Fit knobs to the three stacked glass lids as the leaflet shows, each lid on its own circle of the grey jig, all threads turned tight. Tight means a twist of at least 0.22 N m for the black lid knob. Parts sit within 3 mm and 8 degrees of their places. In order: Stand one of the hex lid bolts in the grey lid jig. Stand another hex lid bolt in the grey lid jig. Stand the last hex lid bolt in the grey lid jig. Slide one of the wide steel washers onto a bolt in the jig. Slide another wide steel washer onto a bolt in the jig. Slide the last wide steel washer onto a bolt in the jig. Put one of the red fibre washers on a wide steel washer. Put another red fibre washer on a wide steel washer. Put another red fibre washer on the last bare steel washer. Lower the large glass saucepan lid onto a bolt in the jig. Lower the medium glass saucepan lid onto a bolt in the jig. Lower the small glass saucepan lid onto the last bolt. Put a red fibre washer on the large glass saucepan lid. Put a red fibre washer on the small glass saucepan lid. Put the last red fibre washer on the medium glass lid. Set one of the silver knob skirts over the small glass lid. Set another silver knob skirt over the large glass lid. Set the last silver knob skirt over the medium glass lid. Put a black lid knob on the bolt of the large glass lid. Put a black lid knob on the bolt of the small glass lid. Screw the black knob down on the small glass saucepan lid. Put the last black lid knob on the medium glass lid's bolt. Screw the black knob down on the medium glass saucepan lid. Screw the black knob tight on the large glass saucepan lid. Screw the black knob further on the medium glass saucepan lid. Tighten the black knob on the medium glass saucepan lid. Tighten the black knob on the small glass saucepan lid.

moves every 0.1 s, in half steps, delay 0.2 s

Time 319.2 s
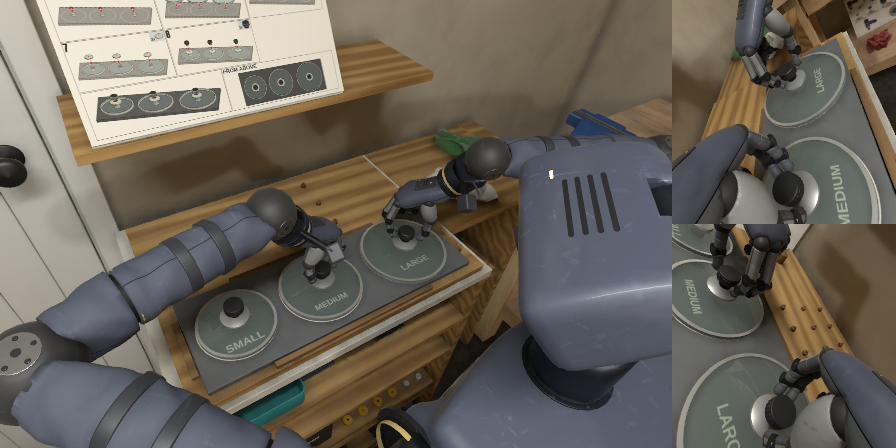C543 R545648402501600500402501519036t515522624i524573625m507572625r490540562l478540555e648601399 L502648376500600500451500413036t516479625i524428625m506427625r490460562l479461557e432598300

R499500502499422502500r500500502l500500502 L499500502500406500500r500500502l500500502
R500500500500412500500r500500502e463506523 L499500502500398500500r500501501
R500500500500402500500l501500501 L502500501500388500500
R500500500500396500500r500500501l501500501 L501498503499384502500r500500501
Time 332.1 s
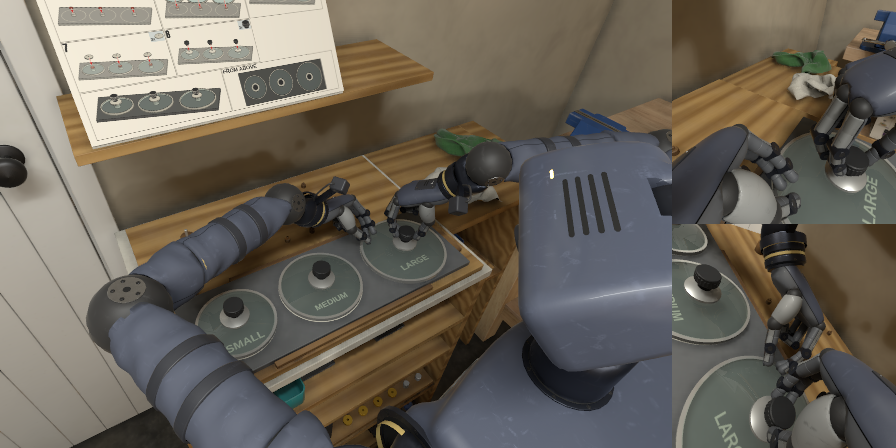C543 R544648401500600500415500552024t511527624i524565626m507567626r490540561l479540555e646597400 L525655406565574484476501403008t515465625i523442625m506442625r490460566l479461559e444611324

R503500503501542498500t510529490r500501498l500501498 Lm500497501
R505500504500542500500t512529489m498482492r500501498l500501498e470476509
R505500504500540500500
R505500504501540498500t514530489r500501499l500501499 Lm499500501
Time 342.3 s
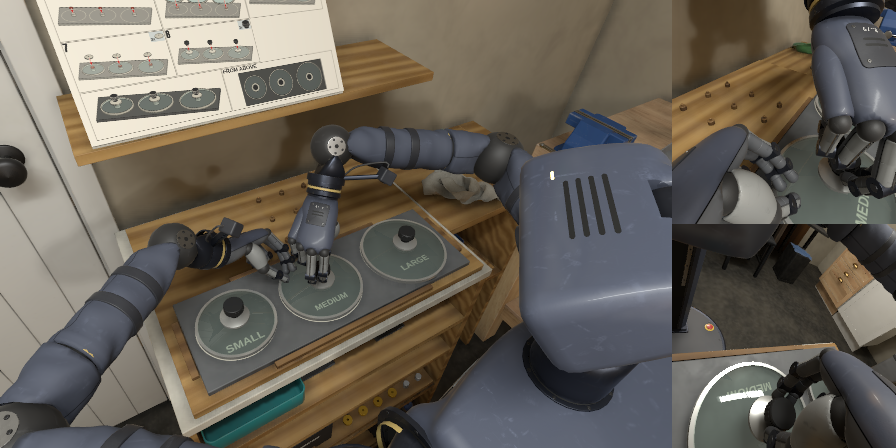C543 R502648376500600500473500404025t516525624i524564625m507565625r490540559l479540553e582608411 L485655380565574485476501403008t515465625i523442625m506443624r490460566l479461559e427616287

R498500504499594502500t502524493i498489497m499487495r500501498l500501499
R498500504500590500500t503527491i498487496m499485494r499501499l500501499 Lm500493503
R498500504500586500500t504528490m499484493e541430492
R498500504499580502500r500502499 Lm500493503
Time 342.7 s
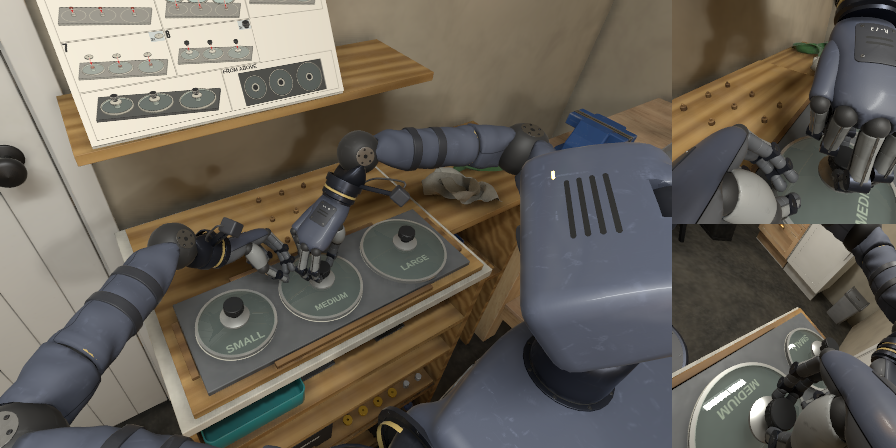C543 R502648376500600500423500436025t514525624i524564625m507565625r490541557l479541552e596600412 L485655379565575485476501403008t515465625i523442625m506443625r490460566l479461559e427616287

R500500504499568502500e513430482
R500500504500558500500 Lm500493503
R500500504500554500500t505525492i498488496m499485494
R500500504502554501500t505527491i498487495m499484493
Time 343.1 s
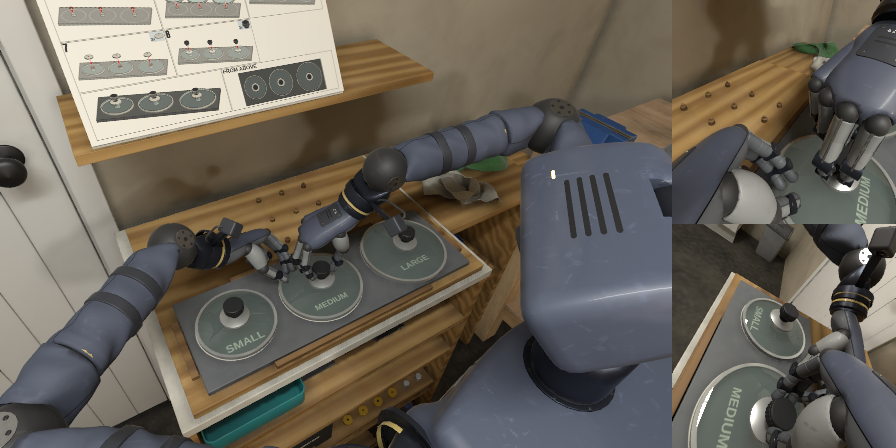C543 R501648376500600499401500484024t513526623i524564625m506566625r490543556l478541551e599586409 L485655379565574485476501403008t515465625i523442625m506442625r490460566l479461559e427616287

R500500504502554501500
R500500504501556498500
R500500504501556498500
R501500503500554500500
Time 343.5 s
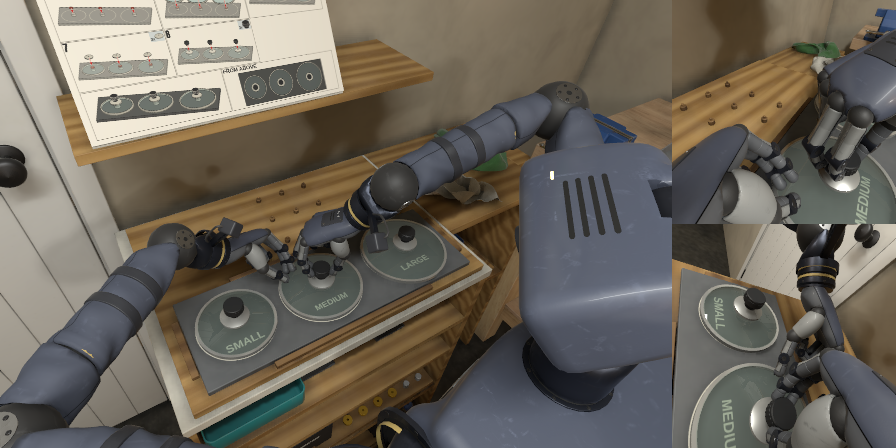C543 R501648376499600500403499523024t513526624i524563625m506566625r490543556l478541551e595580406 L485655379565574485476501403008t515465625i523442625m506441625r490460566l479461559e427616287

R503500503500554500500e460476482
R503500503501554498500
R503500503501554498500t508527491
R503500503501556498500
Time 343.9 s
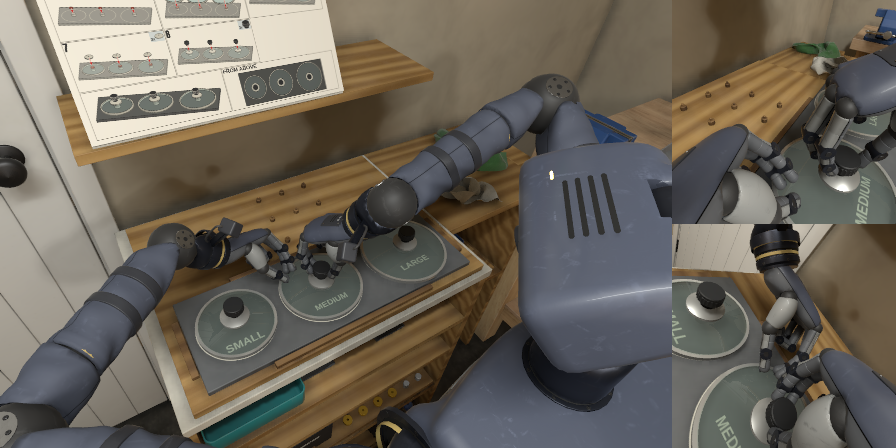C543 R501648376499600500419499558024t512526623i524563625m506566625r490543556l478541551e586576403 L485655379565574485476501403009t515465625i523442625m506441625r490460566l479461559e427616287

R503500503501556498500e451480472 Lm500495503
R504500502501554498500
R504500502501548498500
R504500502498540499500
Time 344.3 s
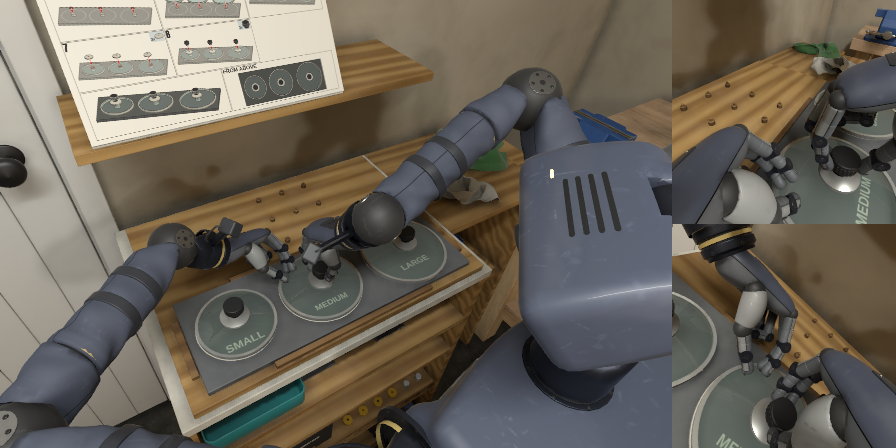C543 R501648376499600500443500582024t512526623i524563625m506566625r490543556l478541551e579573399 L485655380565574485476501403009t515465625i523442625m506440625r490460566l479461559e427616287

R504500502498528499500 Lm500496503
R504500502499520497500t510528491
R504500500501516498500 Lm500497503
R504500500501514498500
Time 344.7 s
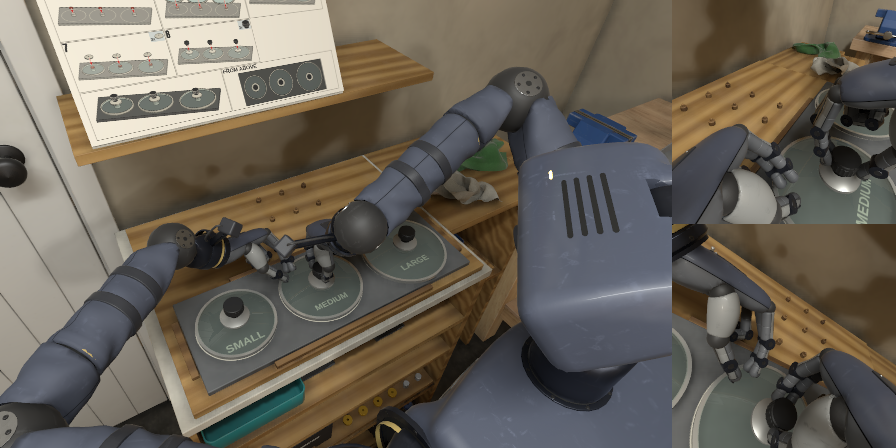C543 R501648376499600500470500595024t511526623i524563624m506566625r490543556l478541551e571572395 L485655380565574485476501403009t515465625i523442625m507440626r490460566l479461559e427616287

R504500500499514497500m500483492 Lm499497502
R504500500499514497500
hold
Rt511528491m498482492 Lm499498501
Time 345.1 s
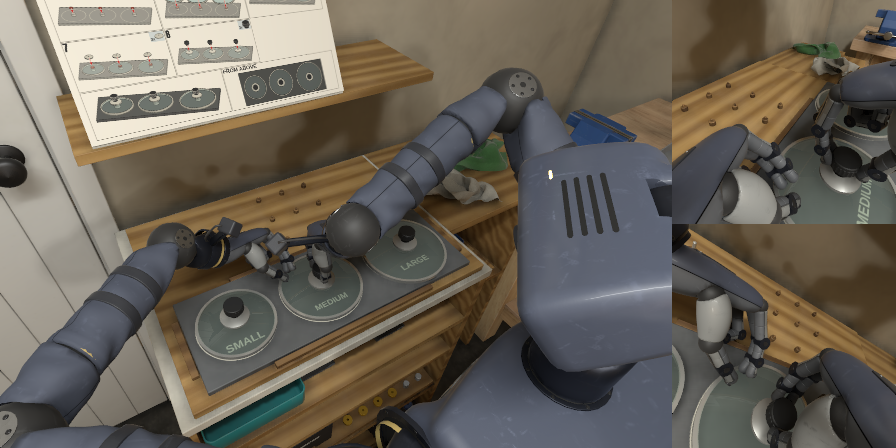C543 R501648376499600500479500598024t512526624i524563624m507566625r490543556l478541551e569572394 L485654380565574485476502403009t515465625i523442625m507440626r490460566l479461559e427616287

hold
hold
R500500500500500500500t512528490i497487496
hold
R502500501 Lm500499501
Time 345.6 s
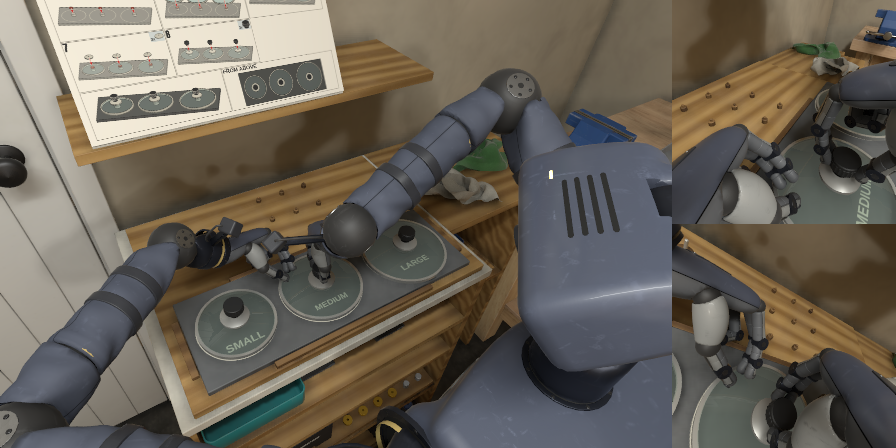C543 R501648376499600501480499598023t513526624i524562624m507566625r490543556l478541551e569572394 L485654380565574485476502403009t515465625i523442625m506440626r490460566l479461559e427616287

hold
R500500500500500500500
hold
hold
Lm500500501
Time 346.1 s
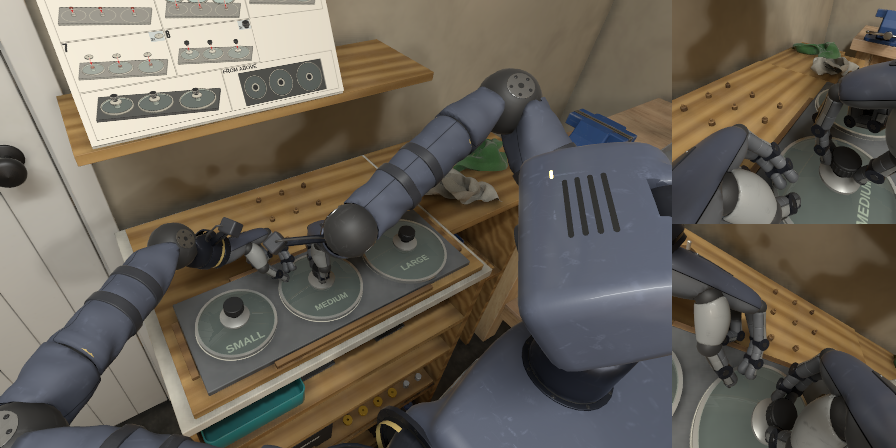C543 R501648376499600501479499598023t514526624i524562625m507566625r490543556l478541551e569572394 L485655380565574485476501403009t515465625i523442625m507441625r490460566l479461559e427616287

Rt509525492i498489496m498484493
R502500501500504500500t504512497i499495498m499492497
R504500500498506499500t500499500i500501500m501500500
R506500501499506497500t500498500i500502500m501502500 Lm499500501
R504500500499502497500t501499500i499500500m500500499
R502500501500472500500t500499500i499501500m500501500 Lm499501501
R502502501500432500500t500496500i500504500m500503500
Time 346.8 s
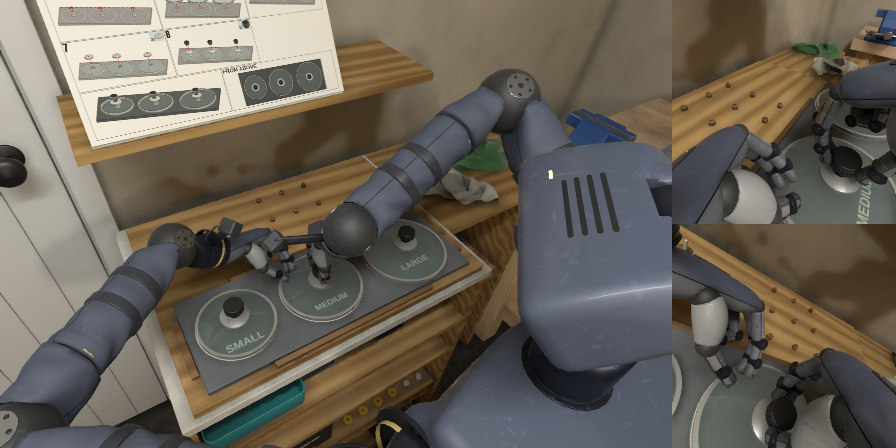C543 R501648376500600500481500598027t514524624i525565625m508568626r490543556l478541551e569572394 L485655380565574485476501403009t515465625i523442625m507441625r490460566l479461559e427616287

R504502502500406500500i500507500m499505500r500497503l501498503e583516544
R502500501500398500500t501497500m499503500r500498506l500498505
R500498500500398500500t501500500l500499504e589532542
R500500500500402500500t501502500i500499500m499498500r500500507l500499506 Lm500498501
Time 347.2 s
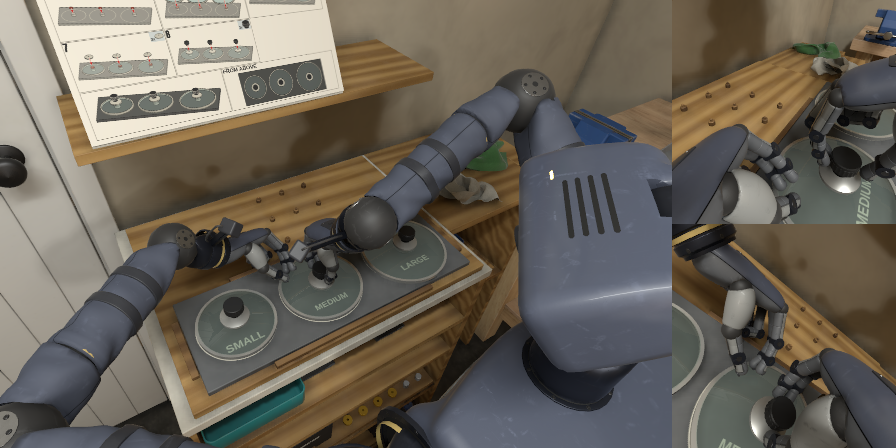C543 R502649377500600500436500577036t514520624i524571625m507572625r491541558l479540553e583576402 L485655380565574485476501403008t515465625i523442625m506443625r490460566l479461559e427616287

R499500502499432502500t500505500i500495500m500495500
R499500502499470502500m500495500
Rt500504500i500495500m500495500 Lm500498502
Rt500498500i500495500m500495500
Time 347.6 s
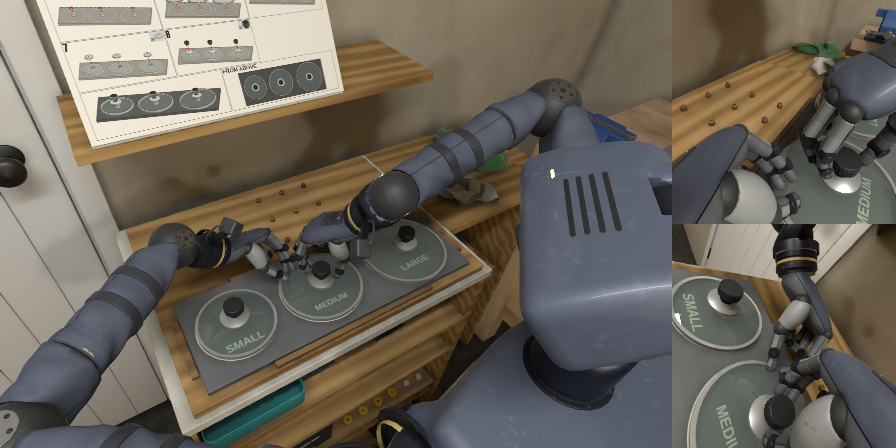C543 R502648377500600500405500530031t515523624i524569625m506569625r491540566l479539559e594581407 L485655380565575485476501403008t515465625i523442625m506443625r490460566l479461559e427616287

Rt500501500i500499500m500499500 Lm500498502
Rt501514497i499495498m500494497r500500498l500501499 Lm500498502
Rt503526493i498490497m499490495r500500497l501500497
Rt503531490i498486496m499486494l501501497 Lm500497502
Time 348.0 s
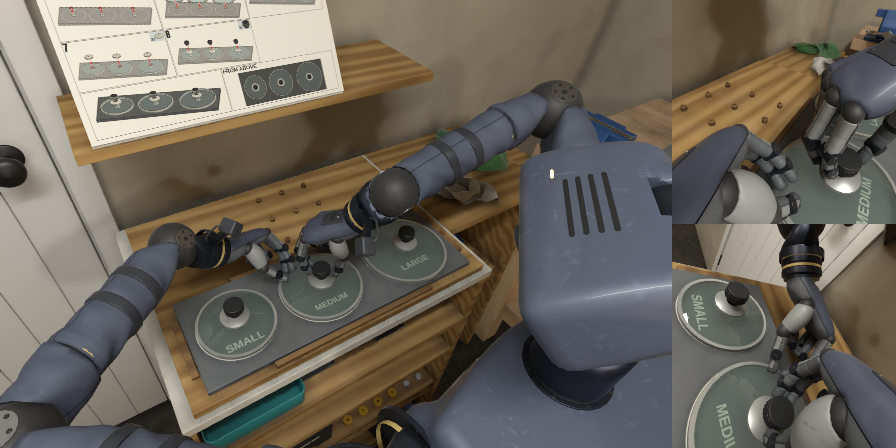C543 R502648377500600500404500529027t515524624i524567625m506566625r491540566l478539559e595581407 L485655380565574485476501403008t515465625i523442625m506442625r490460566l479461559e427616287

R500500500500510500500i498486496r500500497
R499500502500526500500t504530489i498484495m500485494r499500497l501500498e484484491
R497500501500536500500l500500498
R499500502500540500500r500500497l500500498 Lm499496502
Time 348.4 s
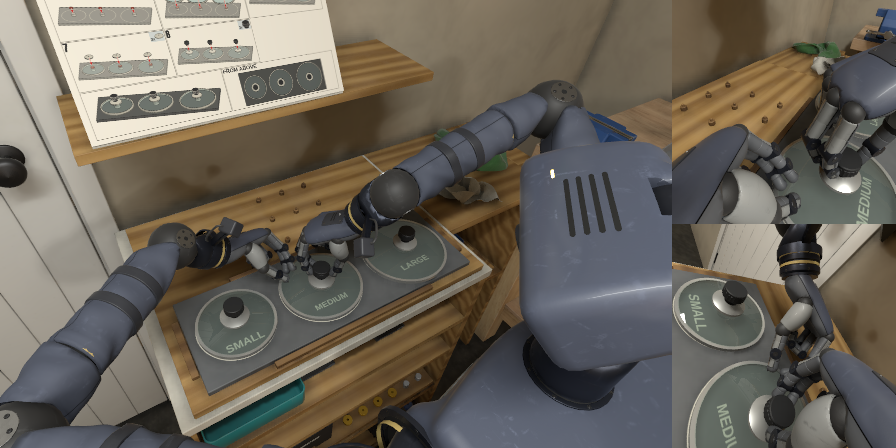C543 R502648376500600500407500537025t513526624i524566625m506566625r490540562l479540556e593580406 L485655380565574485476501403008t515465625i523442625m506442625r490460566l479461559e427616287

R499500502500540500500
R501500503500540500500t508530489i497487496m498483493r500501497l500501498
R500500504500540500500t511530489l500501498e466482483
R500500504500540500500 Lm500498502
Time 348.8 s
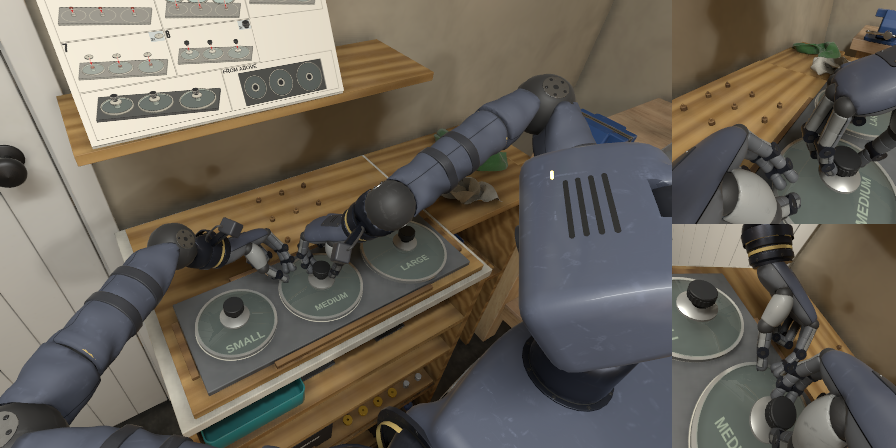C543 R501648376500600500421500561024t509527624i525564625m507567626r490540559l479540554e587577404 L485655380565574485476501403009t515465625i523442625m506441625r490460566l479461559e427616287

R502500505501540498500t514530489r500501498l500501498
R502500505501542498500
R503500503501542498500
R503500503500542500500t514530489r499502499 Lm500499502
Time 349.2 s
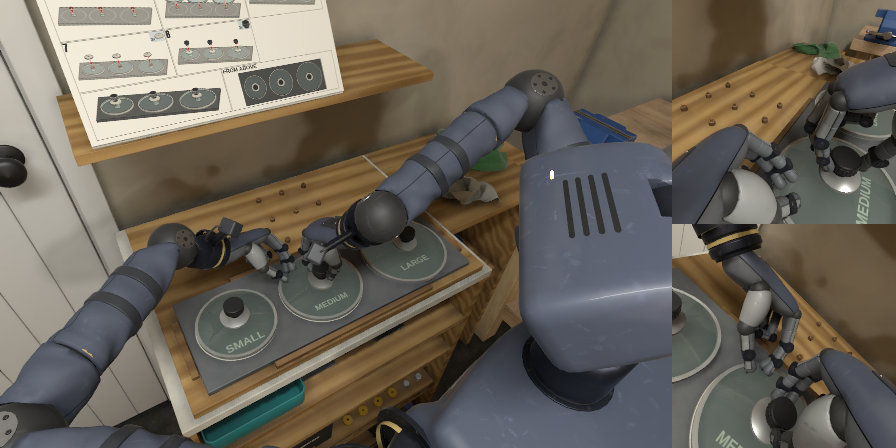C543 R501648376500600500442500581024t510527624i525564625m506567626r490542556l478541551e579575400 L485655380565574485476501403009t515465625i523442625m506440626r490460566l479461559e427616287

R503500503500542500500e466488478
R503500503501540498500 Lm500500501
R503500503501530498500
Lm499500501
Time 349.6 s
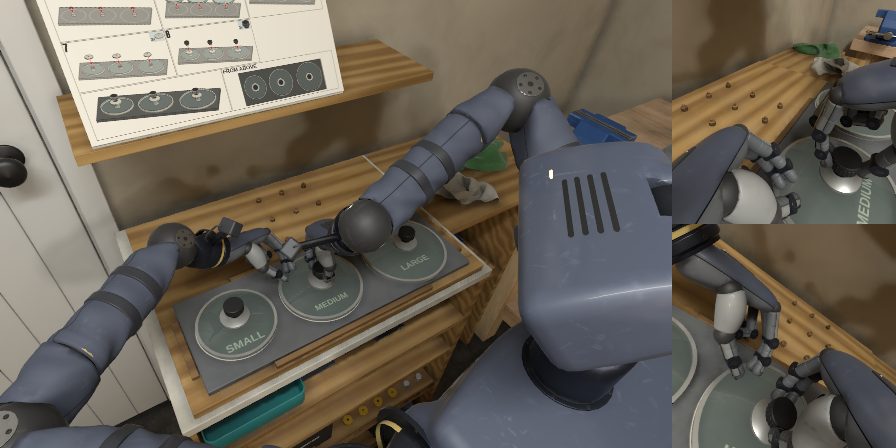C543 R501648376499600500467500594024t511527624i525563625m506567626r490543556l478541551e572573396 L485655380565574485476502403009t515465625i523442625m507440626r490460566l479461559e427616287

Rt514530488m499482492
hold
R500500500500500500500
Lm499501500
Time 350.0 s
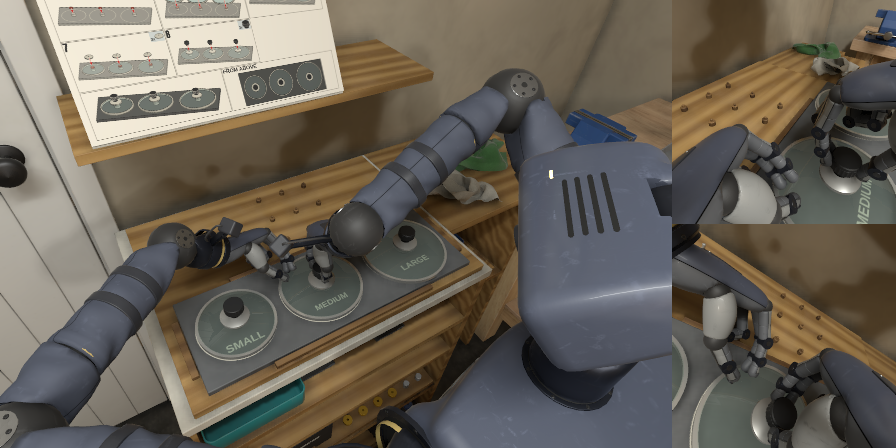C543 R501648376500600500472499596023t512527624i525563625m506567626r490543556l478541551e571573396 L485654380565574485476502403009t515465625i523442625m506441626r490460566l479461559e427616287

Rt514530488i497488495
hold
hold
R500500500500500500500 Lm500501501
hold
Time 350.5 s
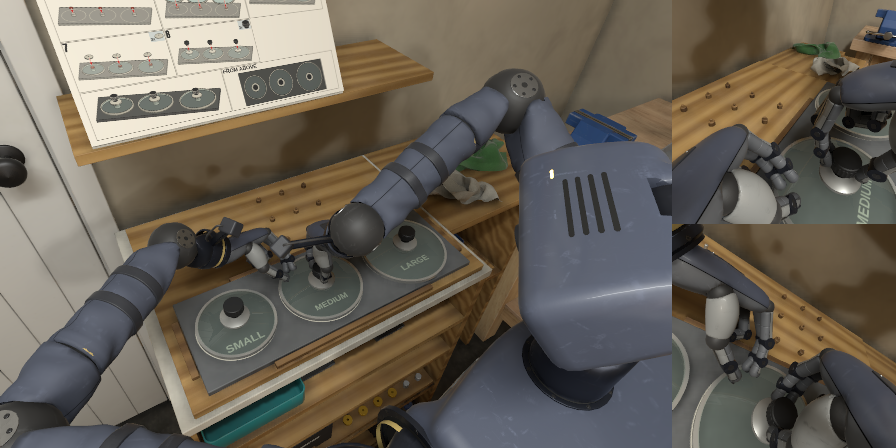C543 R501648376499600501471499596023t513527624i524563625m506567626r490543556l478541551e571573396 L485655380565574485476502403008t515465625i523442625m506441625r490460566l479461559e427616287

hold
hold
R503500503500506500500t509519495i498492498m499488496
R505498504498510499500t501503500i500499500m500498500
Rt500499500i500501500m500501500
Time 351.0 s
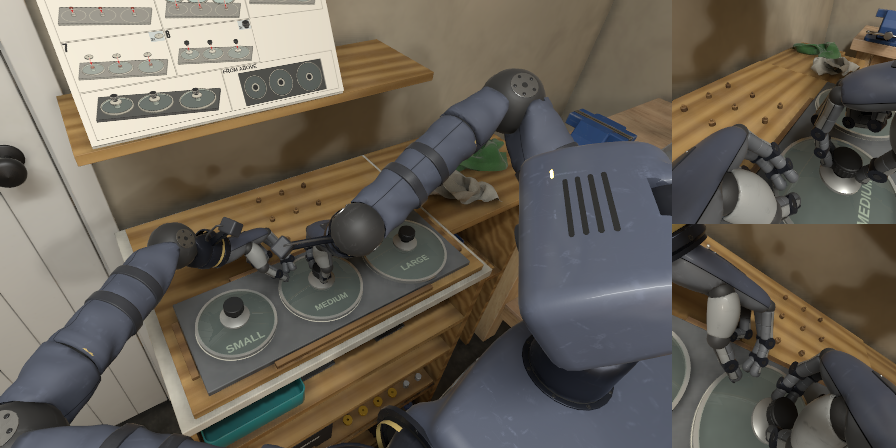C543 R501648376499600501470499595024t514527624i524563625m506567626r490543556l478541551e571573396 L485655380565574485476502403008t515465625i523442625m506441626r490460566l479461559e427616287

R505500502501496498500t500501500m500500499
R504500502500458500500t501500499i499501499m500501499
R501500503500418500500t501499500i499502500m500502500e572514539 Lm500499500
R503500503500398500500t501495499i499506500m500506500r500498502l500499502 Lm500499500
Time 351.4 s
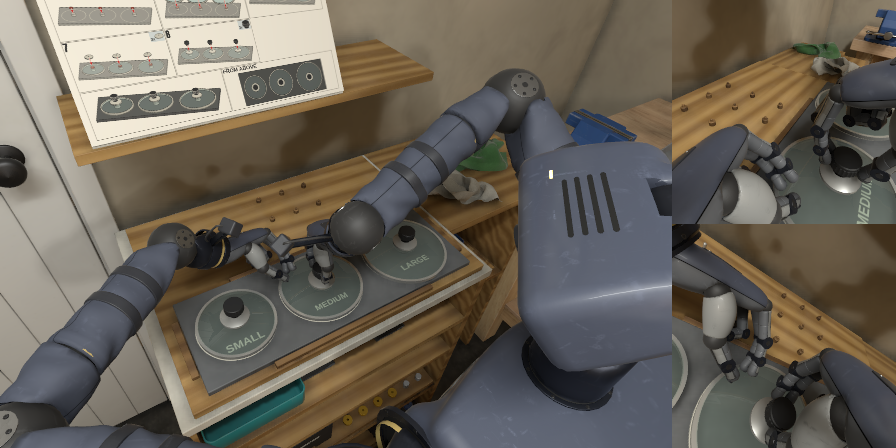C543 R501648376500600500461500592028t514524624i525566625m506569625r490543556l478541551e574573398 L484655380565574485476502403008t515465625i523442625m506442625r490460566l479461559e427616287

R504500502500400500500t501500500i499503501m500496500r501497511l501498509
R500500500499436502500t500500501
Rt500500501i500501501m500495500 Lm500498502
R499500497500494500500i500501500m500495500 Lm500497503
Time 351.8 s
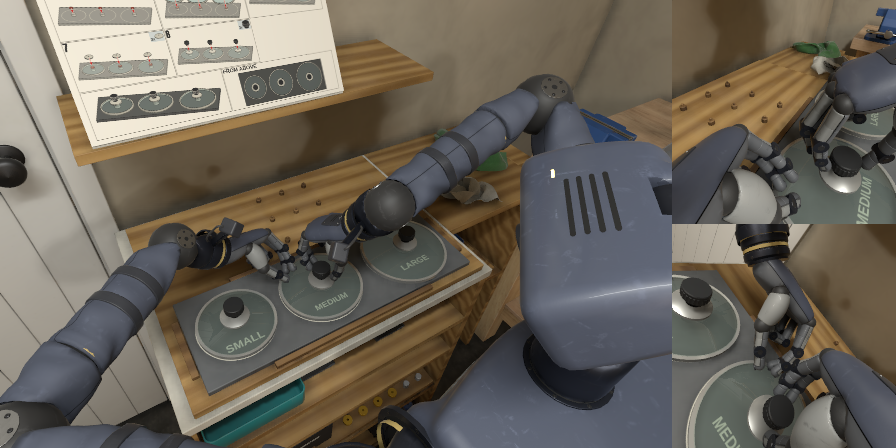C543 R502648377500600500414500551032t515522624i523570625m506568625r490540564l479539558e590579405 L485655380565575485476501403007t515465625i523442625m506443624r490460566l479461559e427616287

Rt500502500i500499500m500499500 Lm500497503
R500500500t501514497i500493498m500494497r500500498l500500499 Lm500497503
Rt502525493i499487497m500489495r500500497l500500497 Lm500496502
Rt503526491i499487496m499487494
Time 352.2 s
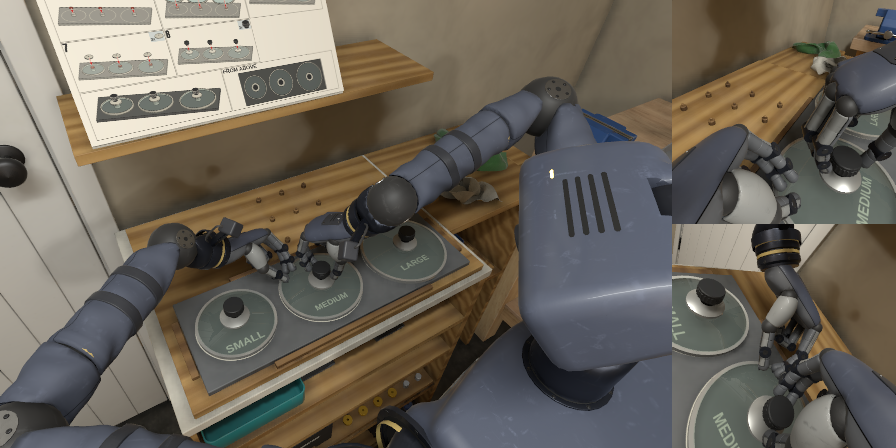C543 R502648377500600500413500549027t515525624i523568625m506566626r491540566l479539560e591579406 L485655380565574485476501403007t515465625i523442625m506443625r490460566l479461559e427616287

R498498499500502500500t502520494i499491498m499490496r499500497l501500497e496490494 Lm500495503
R498498499500514500500t502521493i498489497m500489496r499500497
R498498499500528500500t502523493i498488497m500488496r500500497l501501498 Lm500495503
R498498499500534500500t504526491i498487496m500486495r500500497l500500498
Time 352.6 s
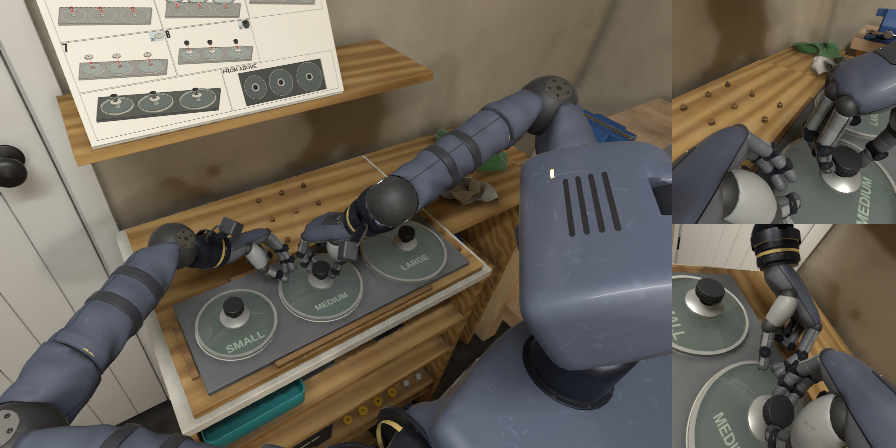C543 R502648377500600500415500553024t514527624i524567625m506565625r490540562l479540556e589578405 L485655380565575485476501403008t515465625i523442625m506443624r490460566l479461559e427616287

R500498500502536501500t506529490i498486496m499484494l500500498 Lm500494503
R499498502502536501500m499484493r500501497l500500498
R499500502500536500500t509529490l500501498
R501500503500536500500t512529489r500501498l500501498 Lm500495503
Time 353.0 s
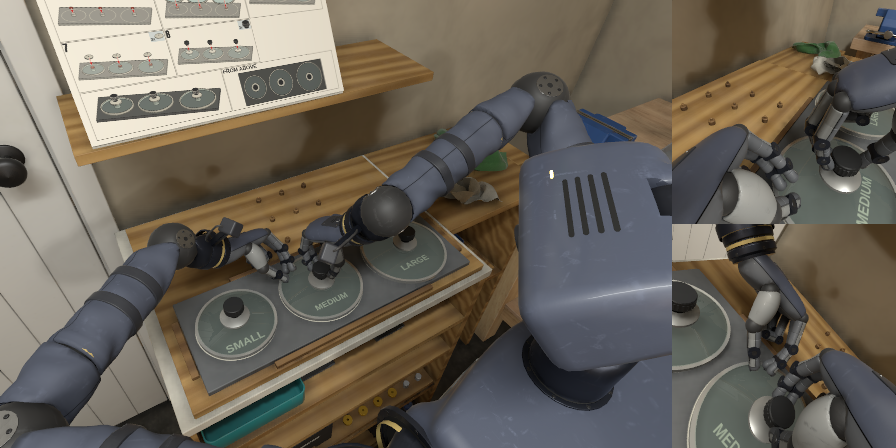C543 R502648376500600500431500572023t509527624i524565625m506565625r490540559l479540553e583576402 L485655380565574485476501403008t515465625i523442625m506441625r490460566l479461559e427616287

R501498503500536500500e468484479
R501498503500538500500t515529489r500501499l500501499
R502498501500538500500
R502498501501538498500t518529489r499501499 Lm500498502
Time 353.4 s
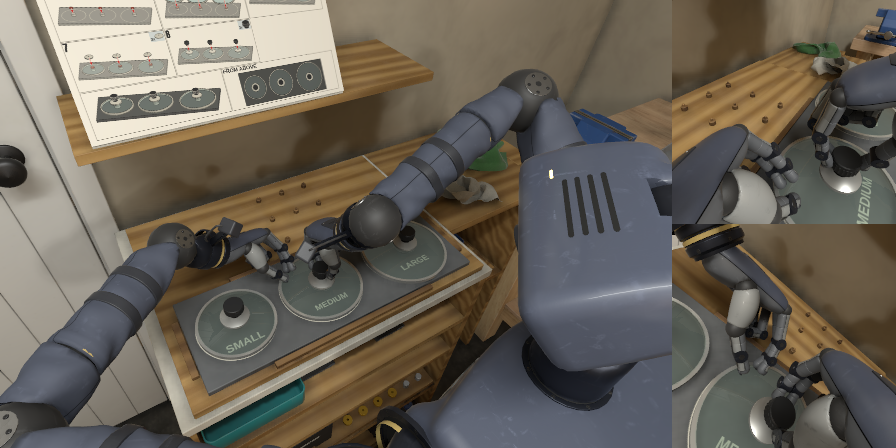C543 R501648376499600500449500586022t507528623i524564625m506565625r490541557l478541551e578574400 L484655380565574485476501403009t515465625i523442625m507440626r490460566l479461559e427616287

R501498503499534497500
R502498501500522500500 Lm499499502
R502498501500510500500t520530489m499483492r500501500
hold
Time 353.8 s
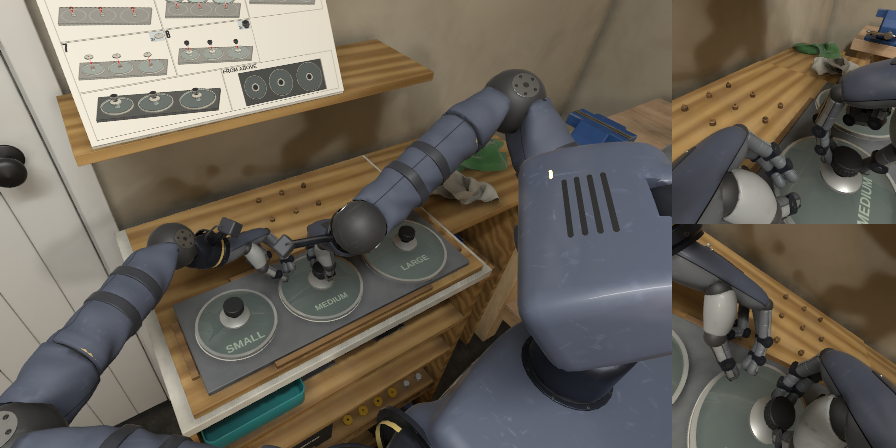C543 R502648376500600500471500596022t507528623i524564625m506565625r490542556l478542551e571573396 L484655380565574485476502403009t515465625i523442625m507440626r490460566l479461559e427616287

Lm499499501
Rt513523493i498490497m499487495 Lm500499501
R499500502500504500500t506508499i499497499m500496499 Lm500500501
Rt500499500i500501500m500501500
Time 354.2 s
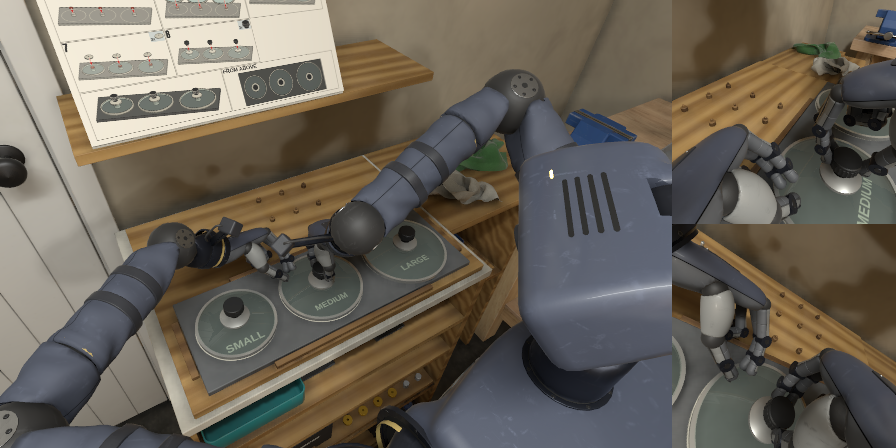C543 R502648376500600500472500596022t508528623i525565625m506565625r490543556l478542551e571573396 L485654380565574485476502403009t515465625i523442625m506440626r490460566l479461559e427616287

Rt500498500i500503500m500502500
Rt501497500i500503500m500504500 L505512494
Rt501497500i500504500m500504500 L504512491496496500500m500500501
Rt505492500i499508500m500507500r500498503l501498502 L504512486496488500500
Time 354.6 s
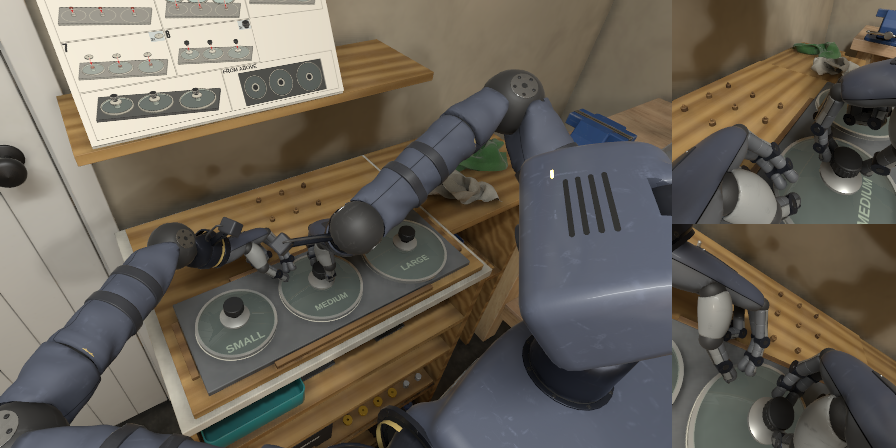C543 R502648377500600500473500596028t506525623i525567625m506568625r490543556l478542551e571573396 L485655380565575485476502403008t515465625i523442625m506441626r490460566l479461559e427616287

Rt508493501i499506501r500499503l501497503 L503512484497484501500
Rt506497501r500498506l500499504 L504510482498484499500
Rt504500501i500501500r500499505l500499503 L505510485498486499500m499499501
R500496500500494500500t502503500i500498500m500499500r500499506l500500505 L506508487496488498500
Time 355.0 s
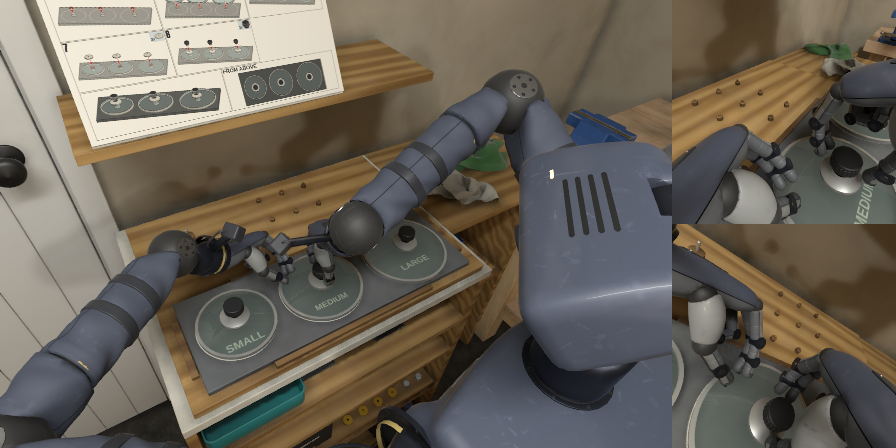C543 R502648377500600500473500596041t512518624i524574626m506574626r490541559l479539553e571573396 L484655378566575491485501401008t515465625i523442625m507442625r490460566l479461559e426615283

R500476500500460500500t502507499i500496499m500497499r500500503 L504500491
R498458499498422499500t501502500i500499500m500499500r500500502l501500503e579494529 L502492495m500499501
R486460492498404499500m500499500r500500501e578506532 L491478490497504501500
R470472480500402500500i500501500e554524531 L472466483500510500500
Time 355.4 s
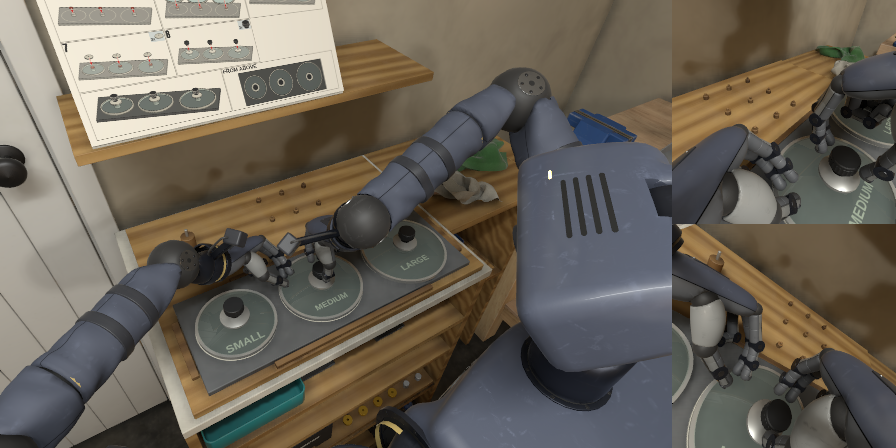C543 R501644376501600500447500585035t515522624i524572625m506572625r490540565l478539559e579572399 L484654376567574495492500400009t515465625i523442625m506441626r490460566l479461559e425613279

R450486469499402502500e524536526 L442460468500514500500m500501499
R437496463499402502500 L417458454500518500500
R431500458499404502500 L404462446500518500500
R428502455499410502500e475534511 L403476443500514500500e502496461
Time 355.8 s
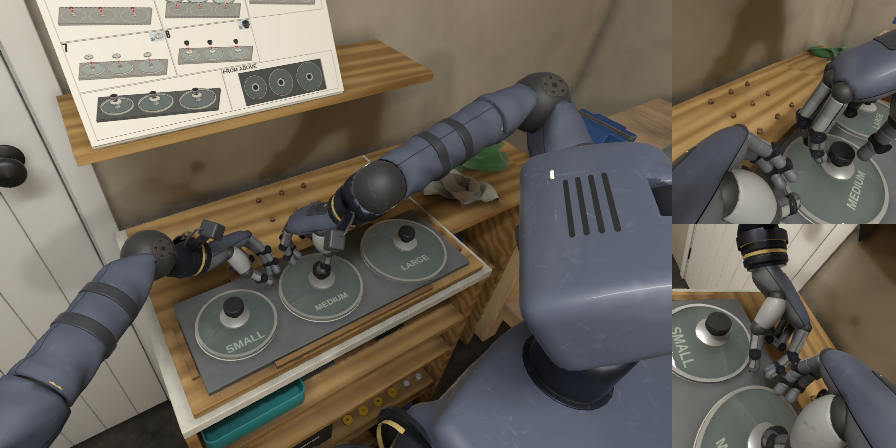C543 R492640371501600500404501528037t515521625i524573625m506572625r490540566l479539559e585579404 L473646370566575489483500401008t515465625i523442625m506442625r490460566l479461559e425613273

R426502454499416502500e431558498 L412512448500510500500e502502466
R424500453500422500500 L427544457
R429504457498424499500 L453556473498502499500
R439504464498422499500 L473548486
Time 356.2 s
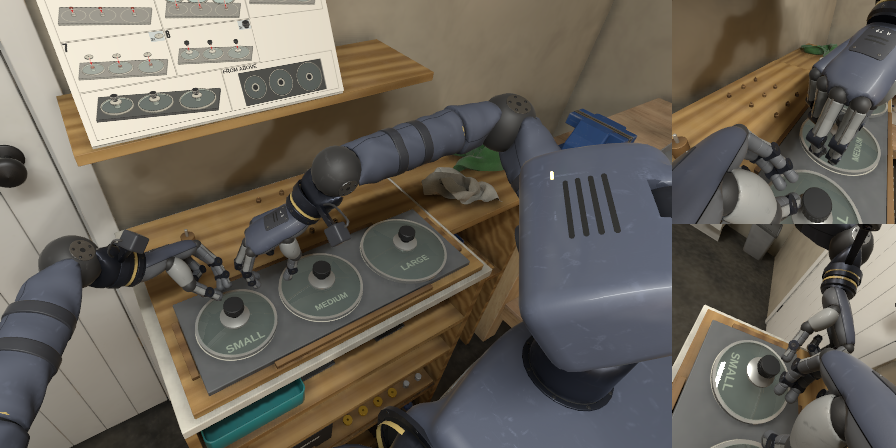C543 R476640361500600501406501467037t515521625i524573625m506572625r490540566l479539560e571591404 L455647359565575484476501403008t515465625i523442625m506442625r490460566l479461559e425614265

R456510472499418502500 L490534493
R468520479499414502500e423540452 L495524498
R483538488499408502500e428528446 L498514499
R493546497501410503500t500505500i500497500m500496500
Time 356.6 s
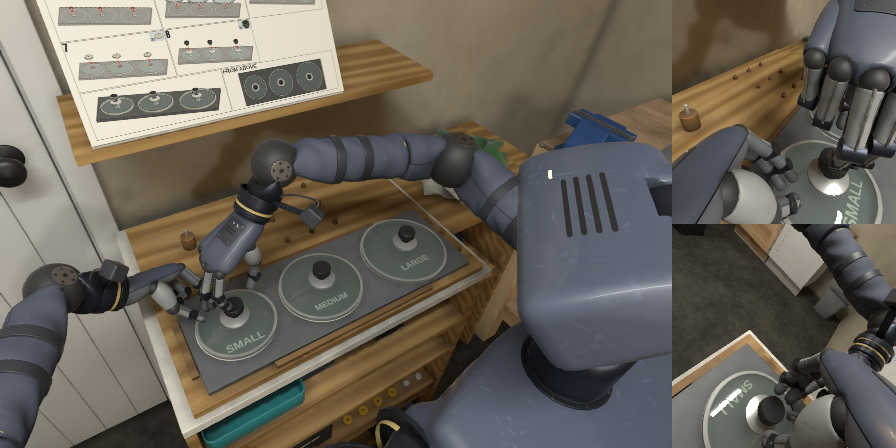C543 R466642355501600500441500419037t515521625i524573625m506572625r490540566l479539560e553604396 L451655357565574484475501403007t515465625i523442625m506443624r490460566l479461559e425616264

R497534501500444500500t500506500i500496500m500495500 Lm500497502
R499512502500480500500i500496500m500495500
R500500500t499500500i500496500m500495500 Lm501496503
Ri500496500m501500500 Lm501495504
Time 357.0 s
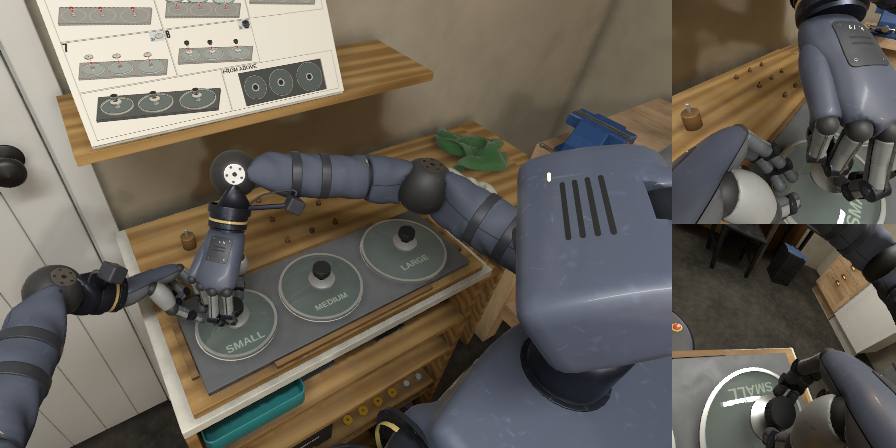C543 R465648355500600499480500402029t516524625i524569625m506568625r490540566l479539560e543609388 L451655357565574484475501403007t515465625i523442625m506444623r490460566l479461559e425617264

Ri500496500
Rt500502499i500501500m500499499 Lm500494504
R501500503500506500500t501514497i499496499m499493498r500500499l500500499 Lm500493504
R501500503500538500500t502525493i498490497m499488496r500500497l500500497
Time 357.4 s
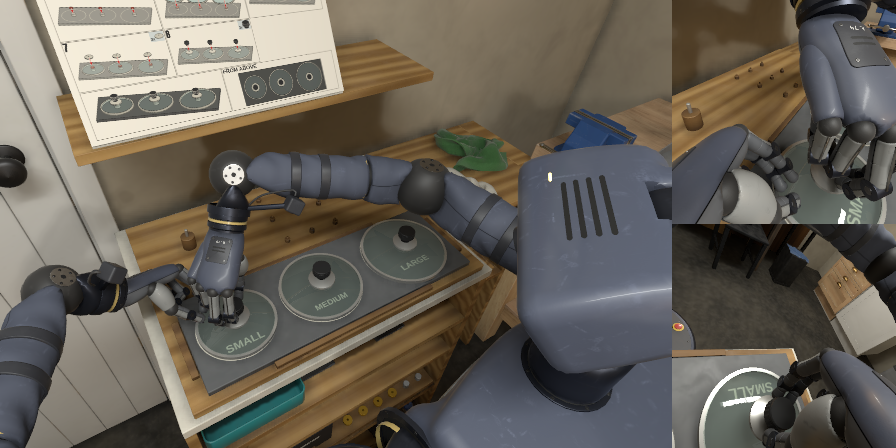C543 R465648354500600500480500402029t515523625i524566625m507568625r490540566l479539560e543609388 L450655357565575484476501403007t515465625i523442625m507444624r490460566l479461559e425617264

R500500500500574500500t502529491i498487496m499486495l501500497 Lm500492504
R499500502502592501500i498487496r500500497e567460552
R499500502499594502500t503528490m500486494r500500497l501501497 Lm500492504
R500500500499588502500t504530489i498486496m500485494e543422517 Lm500491504
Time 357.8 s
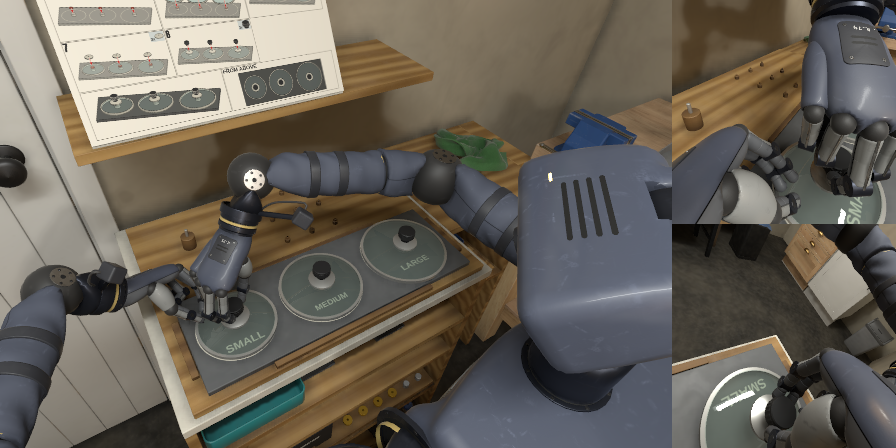C543 R465648355500600500447500416025t515526624i524565625m506566625r490540563l479539557e549608394 L450655357565575484476501403007t515465625i523442625m506444624r490460566l479461559e425617264

R499500502499582502500t504531489m500484494r500500497l500500498e527402493
R499500502498574499500t503522493i499490497m499488495r500500497l500500498 Lm500491504
R499500502498564499500t503521494l500500498
R499500502500556500500t503523493m499487495r500501498l500501498 Lm500491504
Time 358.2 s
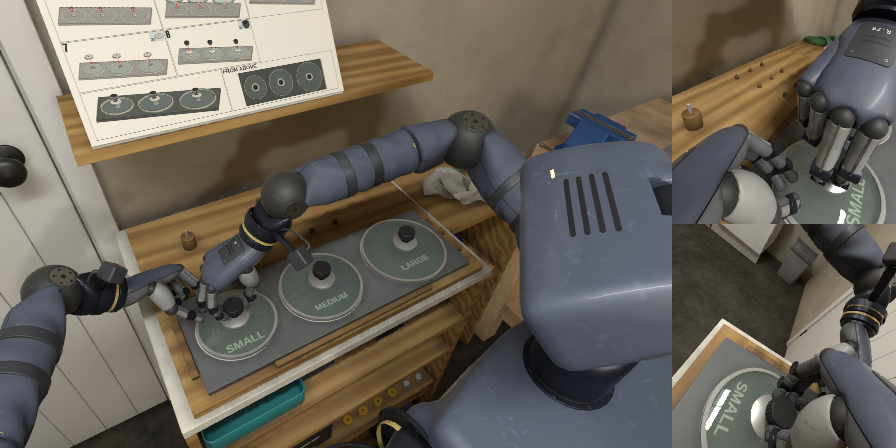C543 R465648354500600500405500469024t514526624i524565625m506567625r490540559l479540554e559586396 L450655357565575484476501403008t515465625i523442625m506443625r490460566l479461559e425616264

R499500502500554500500t503521493m500488495r500501498e491450465
R499500502500556500500t504523493i498490497m500487495l500501499e486478476 Lm501490504
R499500502500556500500t505526491i498488496m500485494r499501499l500501499e483502488
R499500502500556500500t505529490i497487496m499484494e479516493
